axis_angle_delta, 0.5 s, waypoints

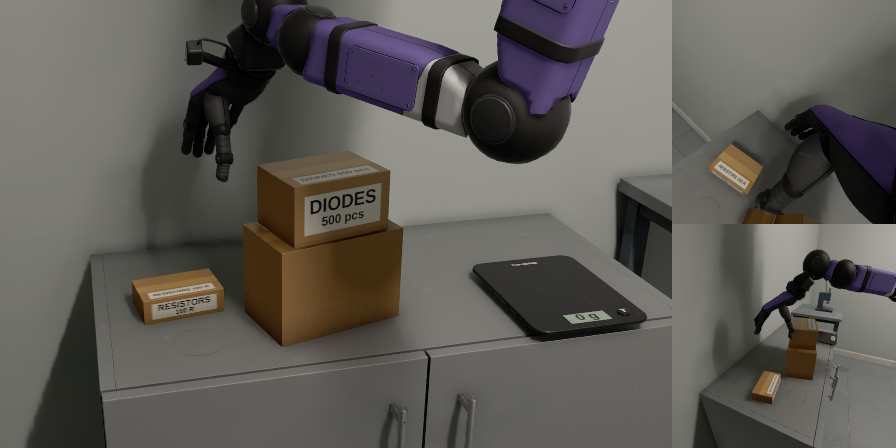R 450 297 211, -4 15 -99, 97 24 -1, 93, tips 15 -9 122, 21 102 119, 4 104 123, -12 105 119, -28 101 99. Camera -645 436 559, 89 -26 -37, -27 -96 2

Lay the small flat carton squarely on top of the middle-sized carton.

position: -0.9 5.1 -9.3; rotation: -0.88 -0.19 -0.43 10.1; gripper: 9.3; thumb: 0.0 0.0 0.0; index: 0.0 0.0 0.0; ring: 0.0 0.0 0.0; little: 0.0 0.0 0.0
